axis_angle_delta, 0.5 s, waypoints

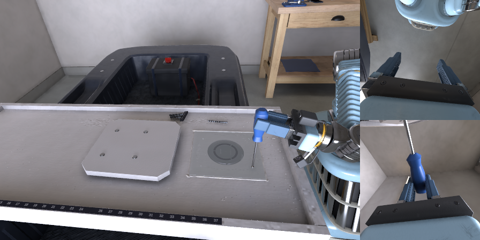R 448 -642 952, -13 -97 19, 99 -13 0, 29. L 311 -31 962, 0 0 -100, 0 100 0, 94. Camera 925 -758 1298, -80 -14 -59, -13 99 -7

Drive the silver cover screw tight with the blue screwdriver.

right position: -0.1 0.0 -0.6; rotation: 0.02 0.02 -1.00 18.8; gripper: 0.0
left position: 0.0 0.0 0.0
